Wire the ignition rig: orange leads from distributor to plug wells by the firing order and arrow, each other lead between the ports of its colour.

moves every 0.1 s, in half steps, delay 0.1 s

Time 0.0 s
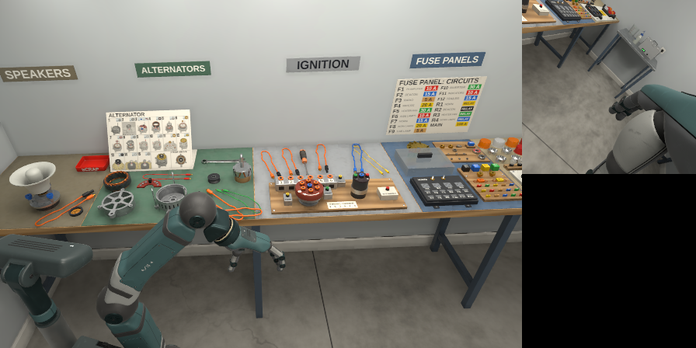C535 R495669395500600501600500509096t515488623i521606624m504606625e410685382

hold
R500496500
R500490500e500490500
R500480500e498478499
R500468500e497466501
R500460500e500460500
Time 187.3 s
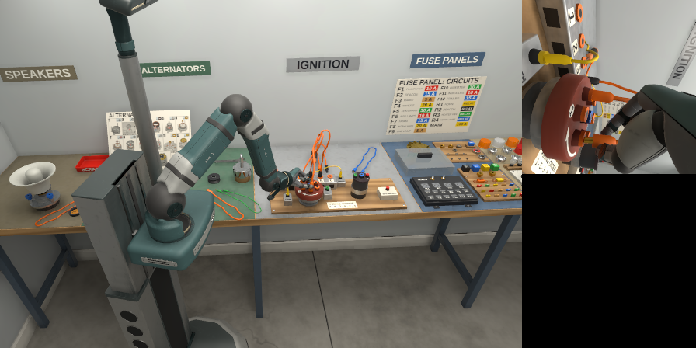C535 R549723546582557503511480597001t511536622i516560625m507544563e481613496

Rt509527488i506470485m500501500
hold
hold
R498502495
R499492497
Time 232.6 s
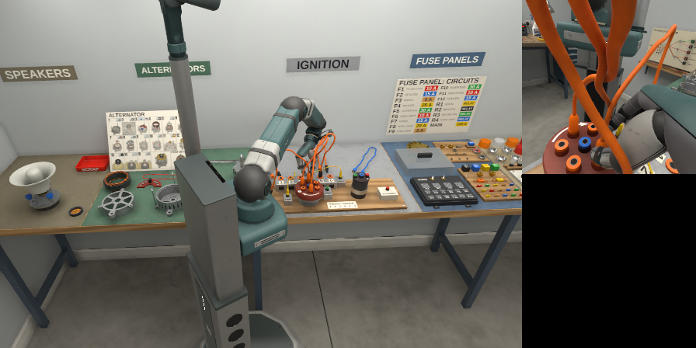C535 R549720564519581445413488452007t515531624i516563625m506543573e528635543

Rt500504500i500496500
Rt500504500i500496500
Rt500499500i500499500
Rt501513496i502487495m500500499
Rt503527488i505474487m500500497
Rt505537481i508465480
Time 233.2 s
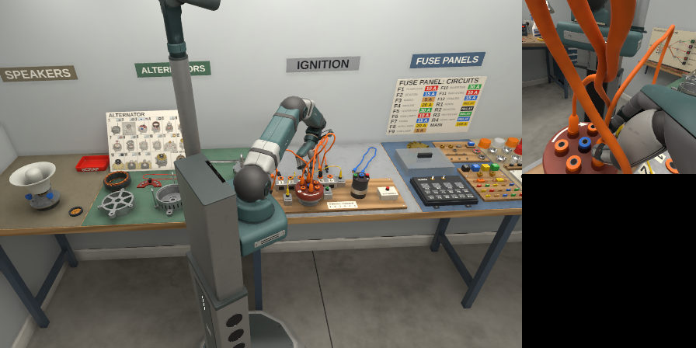C535 R549720564519581445413488452002t516534624i516558625m506544574e528635543

R502504501t504536481i507466480m500500497
R502510501t504533483i507468482m500500497
R504514502t504534483i507467481m500500497
R504518502t505537479i508463477m500500497
R504522502t504539478i508462476m500500497
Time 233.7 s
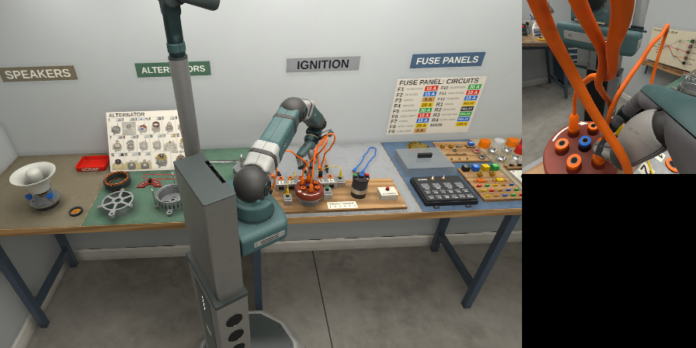C535 R549720565519581445413488452000t516537623i516557625m506544569e528636543

R504526502t504539478m500500497
R505528504m500500497
R504528506
R505528507t504538478i508460475m500500497
R507526508
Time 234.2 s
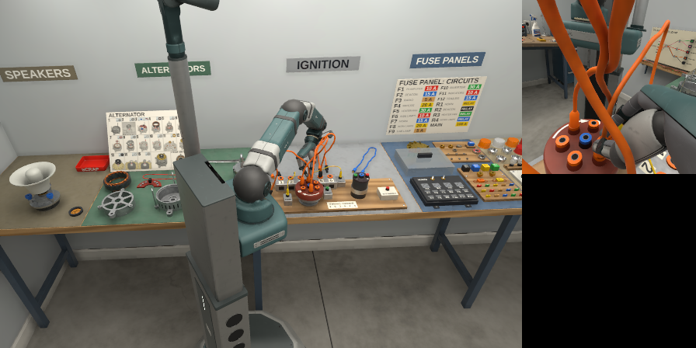C535 R549722565519581444413487452000t518539623i517559625m506544565e529638543

R506526505503500499500
R505526503
hold
R502524505
hold
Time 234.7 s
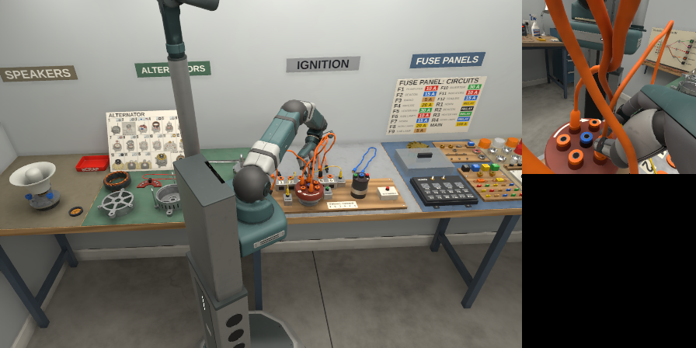C535 R550722565518581444413487452000t518540623i517560625m506544563e529639543

hold
hold
R501512503t503535480i507459475m500501500
R500502500t501525488i504468484m500500502
R500500500t499505498i501488496m500499507
Rt498490501i498505500m500499506
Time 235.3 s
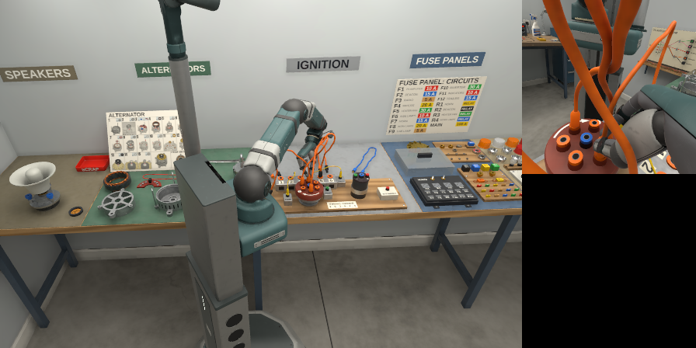C535 R550721565519581445413487452000t517539623i517559625m506545563e529637543

Rt498488501i498507500m500500509
Rt498488501i498508500
Rt499493501
Rt500498500i499502500
Rt500501500i500499500
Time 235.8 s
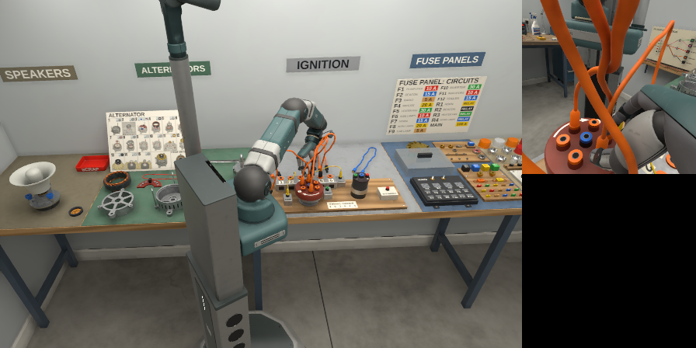C535 R550722565519581445413488452014t515526624i515567625m506544574e529637543

hold
R495496506500498500500
R485488517500494500500
R475482528501492498500
R469478536502490496500
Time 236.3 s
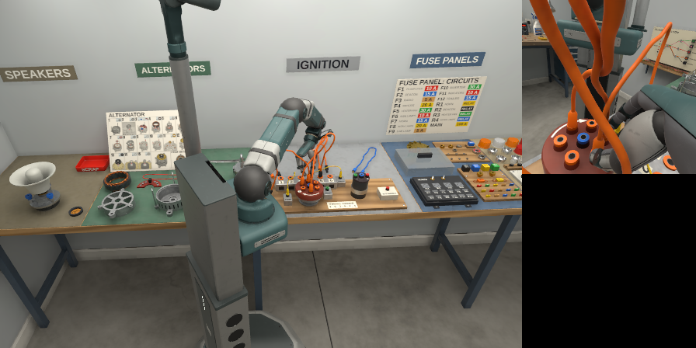C535 R548720567520581445414488451013t515527624i515566625m506544574e527637544

R463474540506490492500
R455470547514492485500
R443466553521492479500
R431464555525494476500
R421464557530496475500
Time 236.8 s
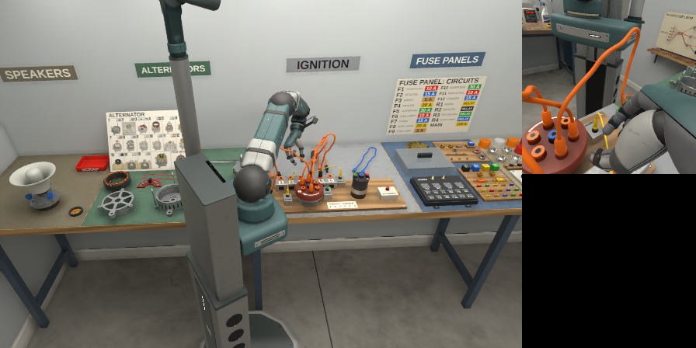C535 R537713579533583456418503443013t515527624i515566625m506544574e516630545

R412462558535498474500
R405462550539502474500
R399466535545510475500
R396474517549516477500
R400482496551522482500
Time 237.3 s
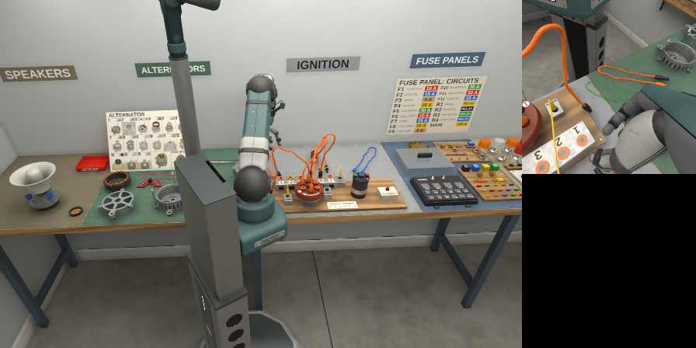C535 R511703595554583484423542452013t515527624i515566625m506544574e497612539

R401488483554526490500
R401492479555530497500
R400494476551530505500
R398500477544528510500
R396504481538524514500
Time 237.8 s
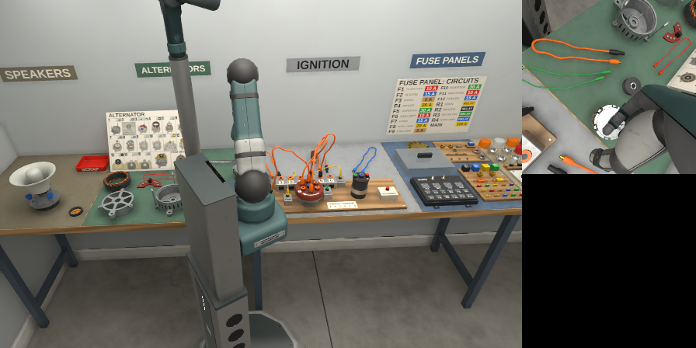C535 R482699592559580510420560499013t515527624i515566625m506544574e485592517

R398508482530520517500
R400512481524518518500
R404514483521516521500
R403514484520516523500
R403512484516516526500
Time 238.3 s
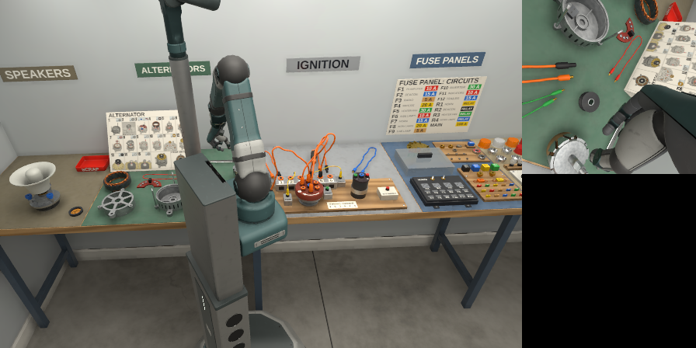C535 R455702588549585522414542530013t515527624i515566625m506544574e478587508

R426510487512512521500
R464508492
hold
hold
hold
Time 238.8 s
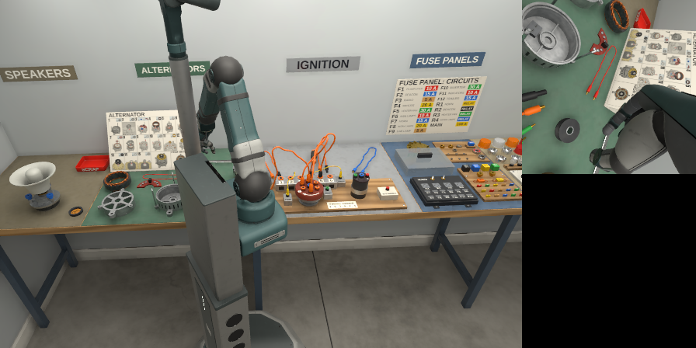C535 R440704585539589526412527540013t515527624i515566625m506544574e474587506

hold
hold
B497500494
B492500482
B485500468
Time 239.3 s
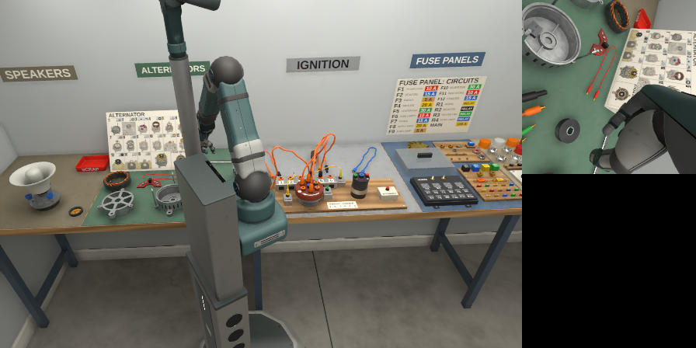C535 R441704585539589525413527541013t515527624i515566625m506544574e474587506

B480501457
R501498498 B475501447
B471502439
B467502432
R500500500 B466502429
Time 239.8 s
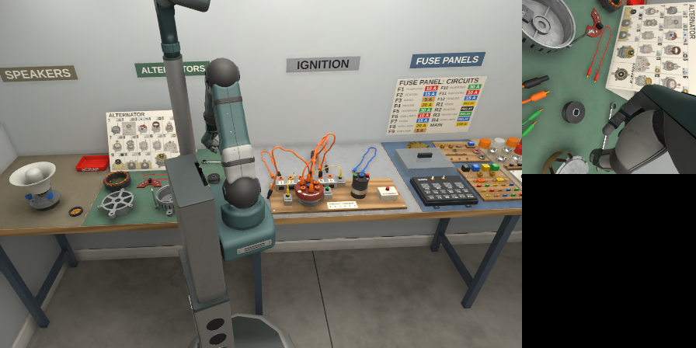C535 R452704585543589518421527555013t515527624i515566625m506544574e471587501

B465502426
B464503424
B465503427
B468502433
B471502440
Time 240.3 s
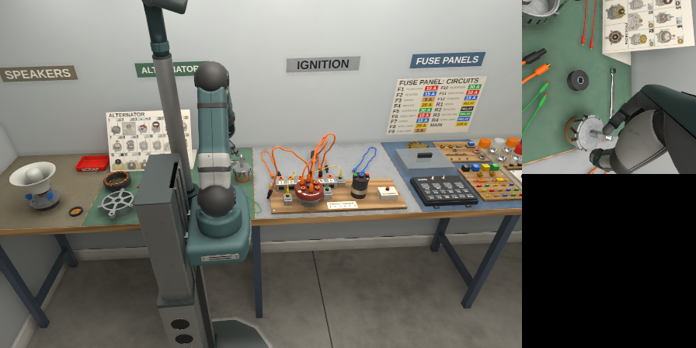C535 R470704580546588505440527575013t515527624i515566625m506544574e464587494

B474502446
B479501456
R500500500 B485501469
R500500500 B490501480
hold
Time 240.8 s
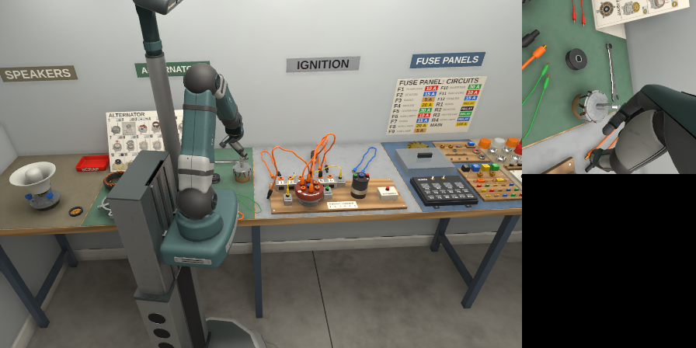C535 R480704575547588497455527585013t515527624i515566625m506544574e458587491

R500500500
R500500500
hold
hold
R526528488511512501500t500499500i500501500 B500500500
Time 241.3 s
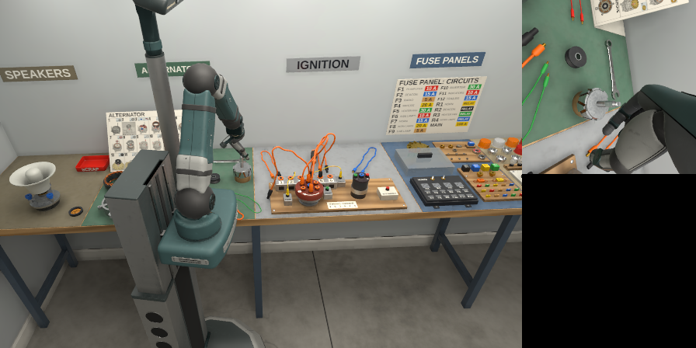C535 R480704574546589496456527586013t515527624i515566625m506544574e458587491

R554556475519526502500
R568570469525532503500
R570574465528534502500
R570572465526532501500
R568570466526530501500
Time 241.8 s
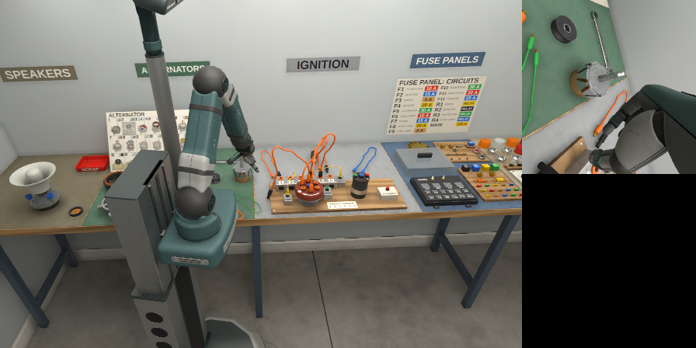C535 R493718569544590502476510597014t515526624i515567625m506544574e465592497

R559560471521526502500
R546546478517520502500
R527526486511512501500
hold
hold
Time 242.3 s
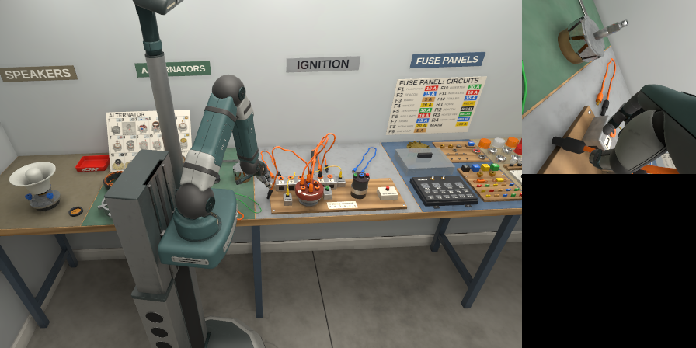C535 R506732563543590508497492600014t515526624i515567625m506544574e475601505

hold
R498522499499498497500
R496544500
R497546501
R502538501
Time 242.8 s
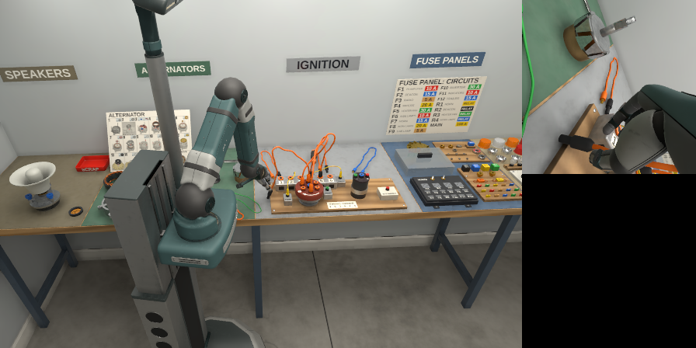C535 R506737563544589509496492600014t515526624i515567625m506544574e477605509

R506528501
R509520500
R504510500
hold
hold
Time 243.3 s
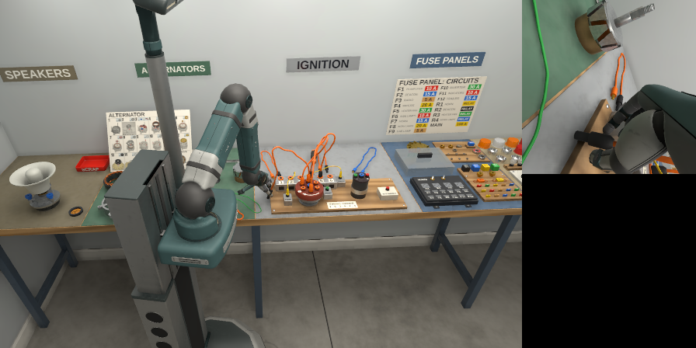C535 R507744563544589508497493600014t515526624i515567625m506544574e480611513

R500500500
Rt501505500i500496500
hold
Rt500505500i500496500
Rt500504500i500496500
Rt500504500i500496500
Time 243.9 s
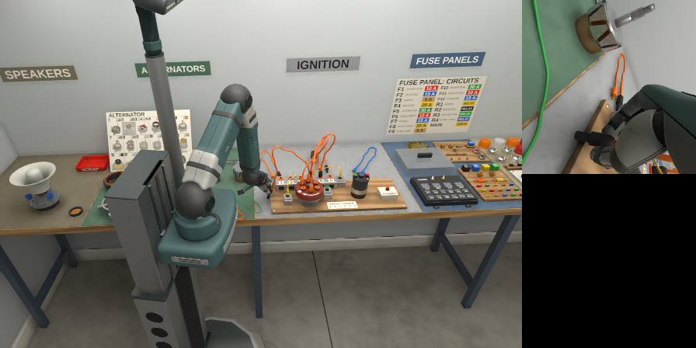C535 R507744563544589508496493600008t515531624i515564625m506544574e480611513

Rt500504500i500495500
Rt501506498i501494498
Rt502518493i503482493m500500497
Rt503529487i505472486
Rt504531485i506470485m500500497
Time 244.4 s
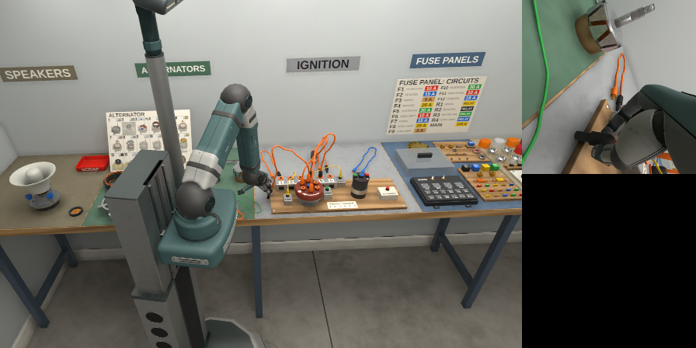C535 R507744563544589508496493600004t515533624i516561625m506544574e480611513

Rt503531486i506470485m500500497
Rt503530486m500500497
Rt503527488i505472487m500500497
Rt502520493i504479492m500500497
Rt501512496i502486495m500500497
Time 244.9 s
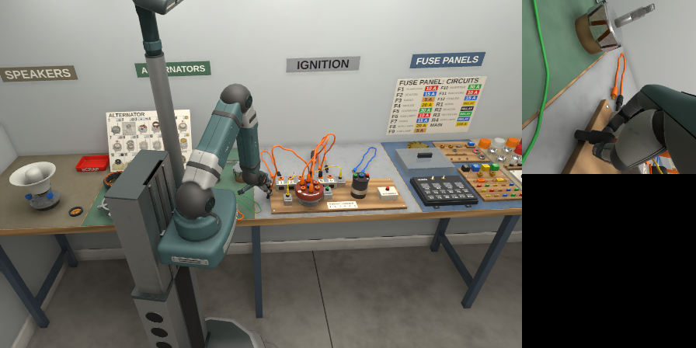C535 R507744563544589508496493600002t515535624i516560625m506544569e480611513

Rm500500497
Rt501513496m500500497
Ri502486495m500500497
hold
hold
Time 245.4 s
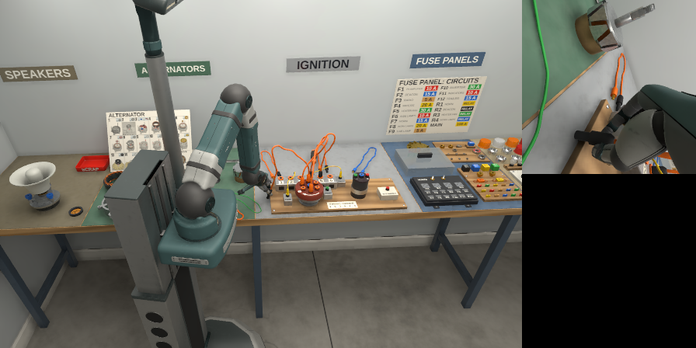C535 R507744563544589508496493600004t515534624i516560625m507544564e480611513

R500496500
R500476500
R501454503501498498500
R501432512502488487500
R507420523502480477500
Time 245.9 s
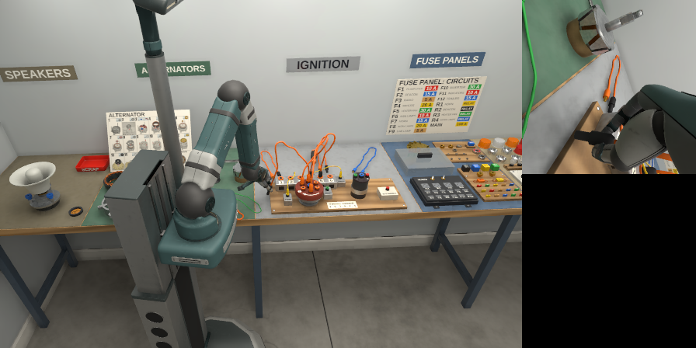C535 R507737564546588509495492600004t515534624i516560625m507544563e478607510

R526426539501482474500
R550442549501486476500
R571464556502494479500
R581480557502498483500t502518494i503484494m500501499
R581496544502502487500t502521492i503480492
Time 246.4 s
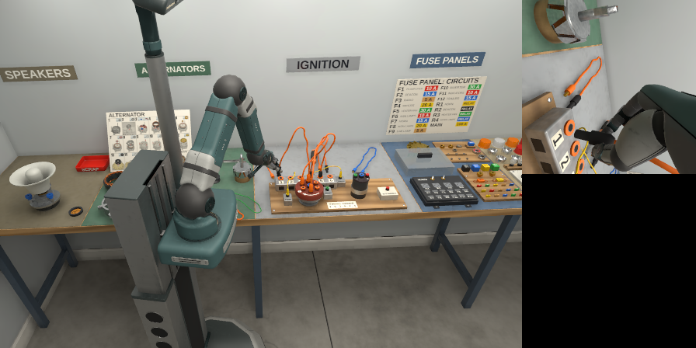C535 R520721577562576517481494598004t515534624i516560625m507544563e476601504

R576506530502506492500t503524490i504477490
R567514517500506496500t503527488i505474488
R555518506499506497500t503529487i505472486
R548518501500508500500t504527488i501472486
R542518500500508500500t504519492i502479491
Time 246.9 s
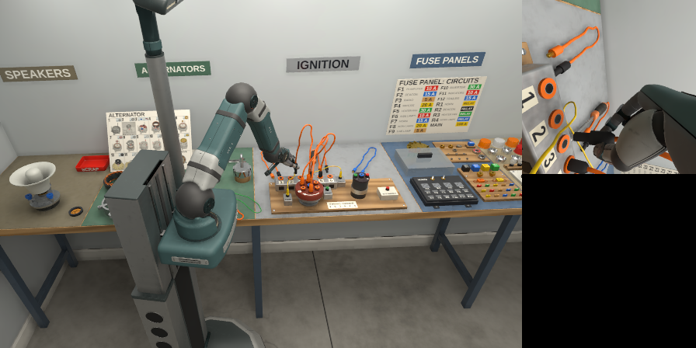C535 R538724583567573514485495599002t514536623i517560625m507545562e484608508

R527510500t504512496i501487495m500500499
R510504498
Rt503513496m500500501
Ri502487496m500500501
hold
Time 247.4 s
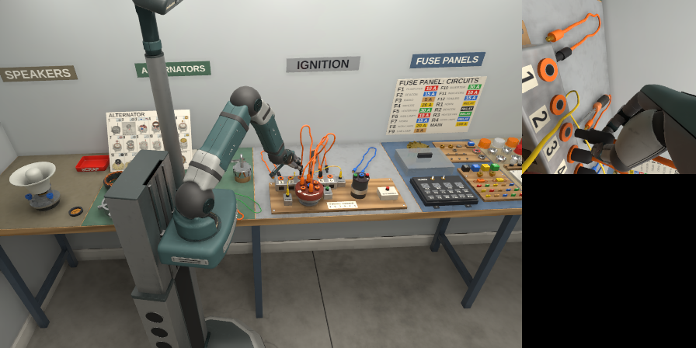C535 R543726583568573512488495599004t516534624i516560625m507545562e488612509

hold
hold
hold
hold
hold
R500510500
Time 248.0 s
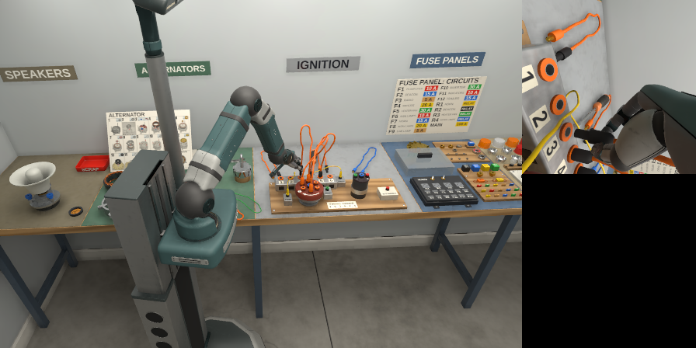C535 R543726583568573512488495599004t516534624i516560625m507545562e488612509

R500518500
R500516500
R498510499
R498506499
R500506500
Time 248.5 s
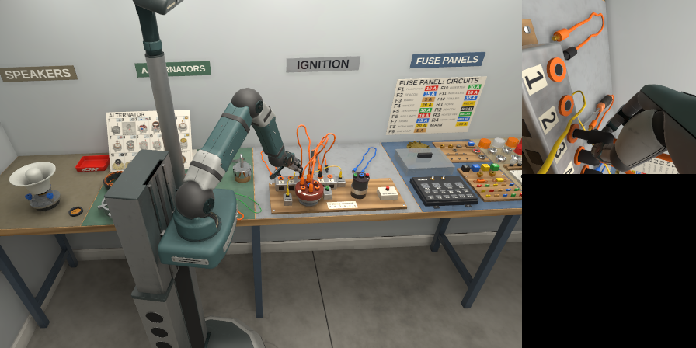C535 R543729583568573512488495599004t516534624i516560625m507545562e489614510

R499506502
R497508501500500500500
R498510499t502517494i503483493
R501508498t501514496i502486495
R501506498
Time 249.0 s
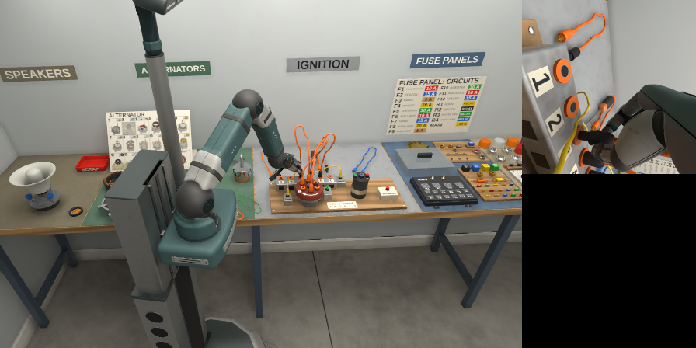C535 R543731583568573512488495599004t516534624i517560625m507545562e489615511

R503508499t501515495i501485495
R502510501t502519493i502482493
R500510500t504522491i504479491
R496512498t505525490i505476489
R496512498t505527488i504473487
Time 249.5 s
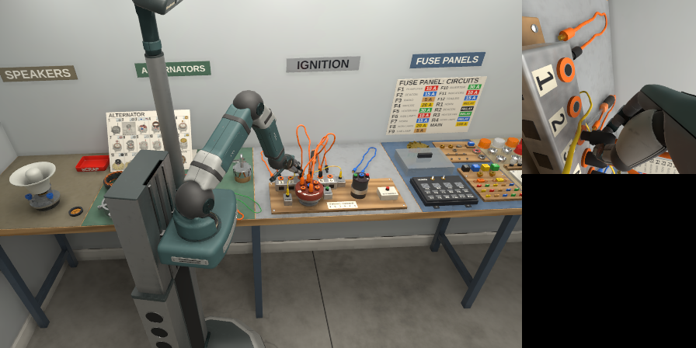C535 R543732583568573512488495599003t515535624i517560625m507545562e489616512

Rt504530486i502470484
R499506497t506530486i506471486
hold
R499506497
hold
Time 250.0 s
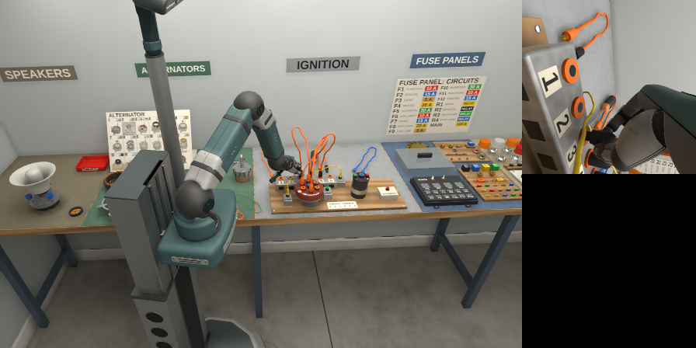C535 R543733583568573512488494599002t514536623i516560625m507545563e490617512

hold
hold
R498502499t503515494i503484494
R500498500t501500500i500499500
Rt500498500i500502500
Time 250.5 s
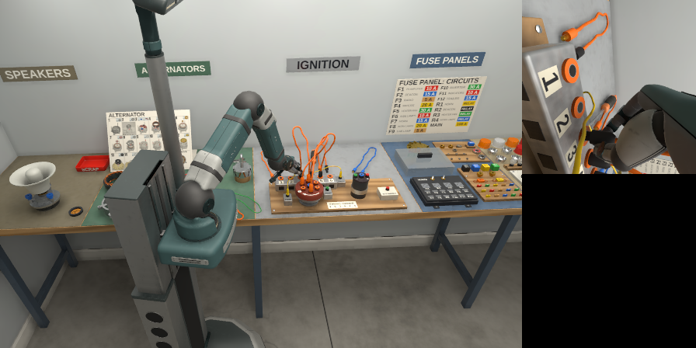C535 R543733583568573512488495599002t514536623i516560625m507545563e490617512

R498498499502502501500t500497500i500504500
R499492502505506509500
R499484502506512516500i500502500
R499478502507514519500t500499500i499500500
R497480501507514517500i500499500
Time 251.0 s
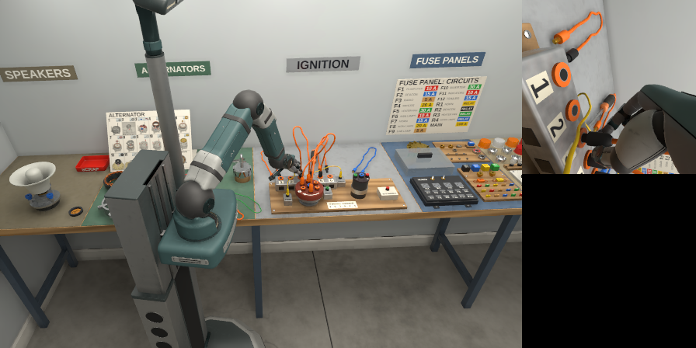C535 R543731583563577511493492599009t514531624i516564625m507545563e489615511

R499488502506508510500i500499500
Rt500501499
hold
hold
R500500500499500502500t501498501i500497500m500498512
Rt501497501
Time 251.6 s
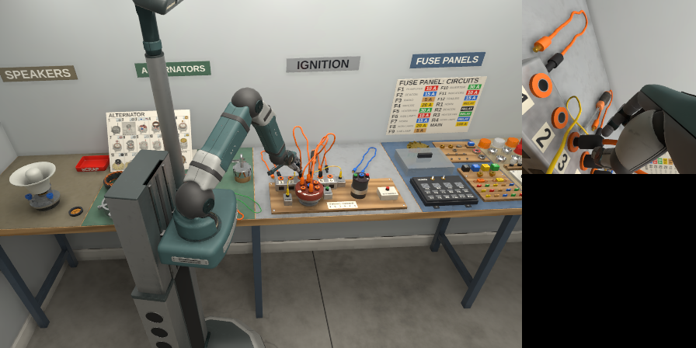C535 R542729583558581510500487599009t514530623i516563625m507545563e488613510

Ri500496500
R499500497i500496500
Ri500496500
Ri500496500
Rt501505499i501496498
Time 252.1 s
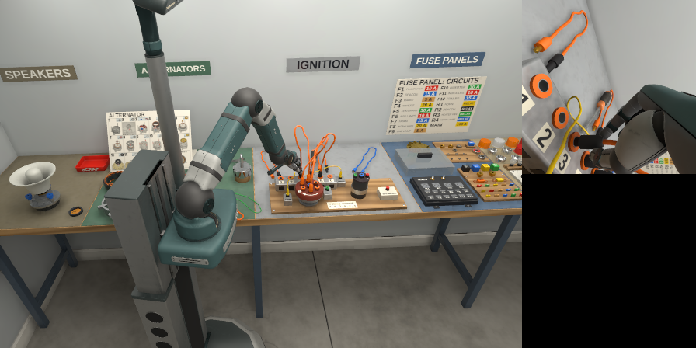C535 R542729583557581510500488599008t515528624i516559625m507543574e488613510

R500502500t502519495i503484493m500500497
R501506498t504533487i506471484
R500510496t504532486i506470484m500500497
R498516495t503526490i505475488m500500497
R498520495t503520493i504479491m500500497
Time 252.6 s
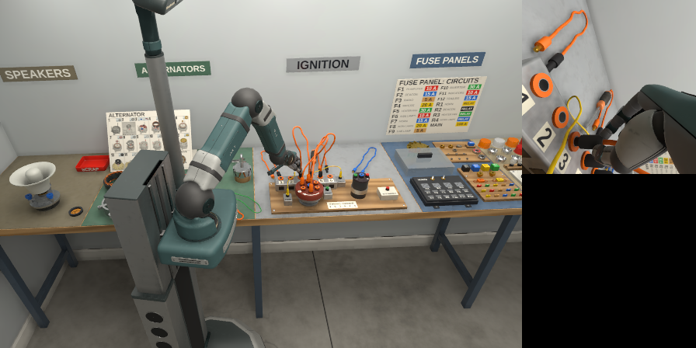C535 R542729583557581510501487599002t515533623i516556624m507543572e489613510

R496522494497500501500t503515495i503483493m500500497
R496526494t503512497i503486495m500500497
R497530492t503512496
R500530491m500500499
R499526488
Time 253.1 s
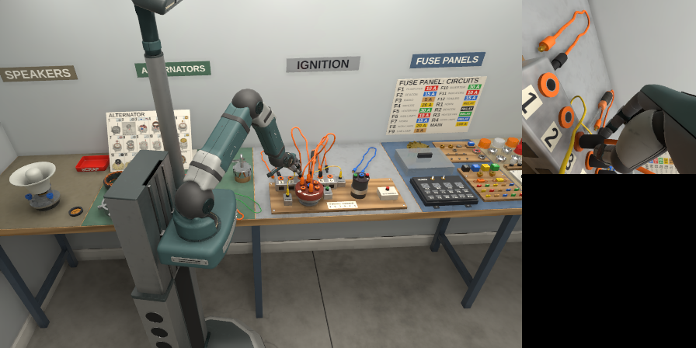C535 R542731583558581511500487599002t513534623i516559625m507544567e489615511

R498522486
R497522488
R496522489m500500501
R497522492t503509497
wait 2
R500510496t502505499i501491497
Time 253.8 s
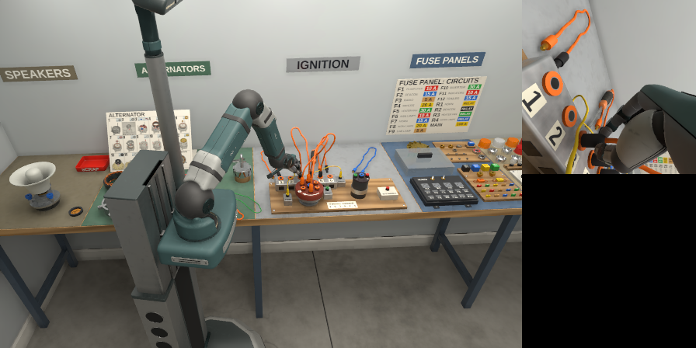C535 R542732582558581511500486599001t513536622i516561626m507544568e489615511

R501502498t500501500i500499500
R501502498t500498500i500502500
R499502497t500496500i500505500
Rt500496500i500505500
Rt500497500
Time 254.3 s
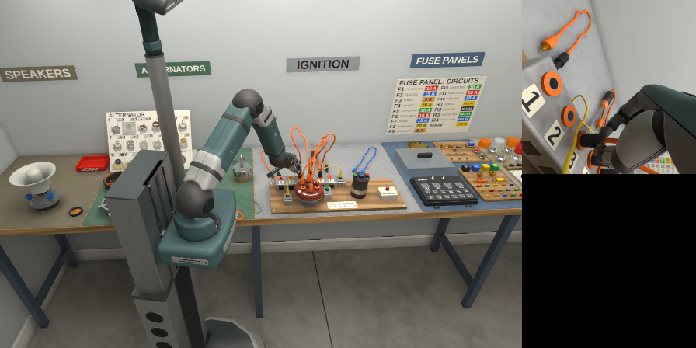C535 R542731582557581510500488599005t513534623i516563626m507544568e489615510

Rt500499500
Rt501498501i500502500m500500502
R498496499t501497501i499501500
R490486497500498500500t501497501m499501503
R480472495t501497501m499500502
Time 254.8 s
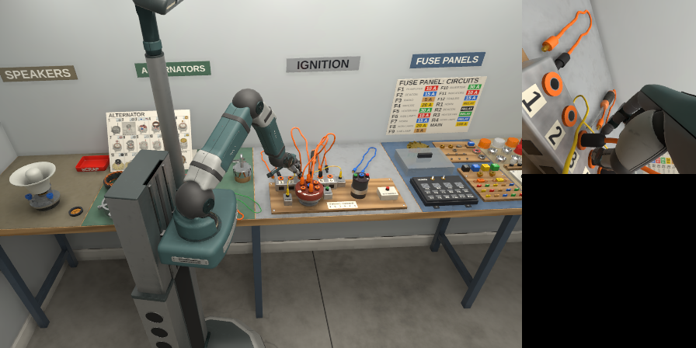C535 R541731582557582509500488599011t514529624i516567626m507544570e489614510

R472462493500496500500m500500502
R468458493500496500500m500500502
R453450495500494500500m500500502
R436440498500490500500m500500502
R427430500500488500500m500500502
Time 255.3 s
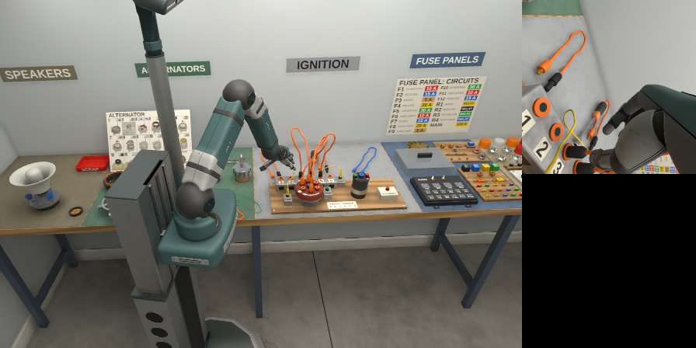C535 R531719581557581513495488599014t515527624i515567626m506544573e483605506

R425426504500486500500
R429420514498484499500
R434414526496484498500
R441406538495482496500
R448400548496482494500
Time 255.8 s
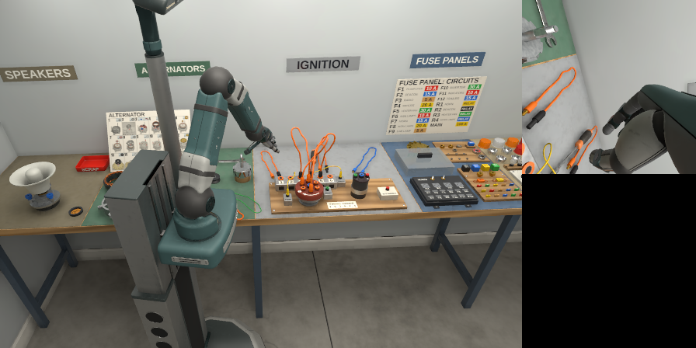C535 R512697585556581519481490598014t515527624i515567626m506544574e469591494

R455398556496482494500
R461400561495482491500
R473410569495484491500
R488420576495486491500
R497428581495486491500
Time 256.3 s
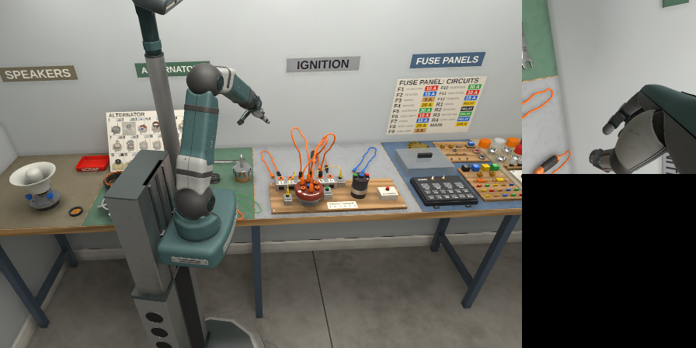C535 R503670602558577526464496593014t515527624i515567626m506544574e461586488

R501436576496488489500
R502460547
R499486515501498498500
hold
R499500497
